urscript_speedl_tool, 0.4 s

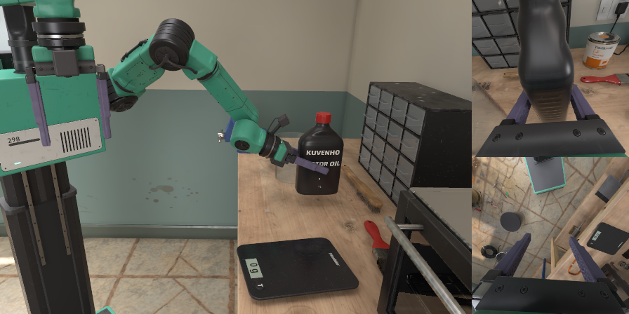R -257 175 550, 0 100 0, 90 0 44, 80. L 237 371 902, 93 37 3, 4 0 -100, 57. Camera 491, 0 36 93, 100 -1 0

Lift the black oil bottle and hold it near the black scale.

speedl(in_tool([-0.011, 0.063, -0.003, -0.09, -0.04, 0.40]), a=5) # right
rq_move(64) # right
speedl(in_tool([-0.024, 0.093, -0.069, -0.47, 0.08, 0.26]), a=5) # left
rq_move(107) # left
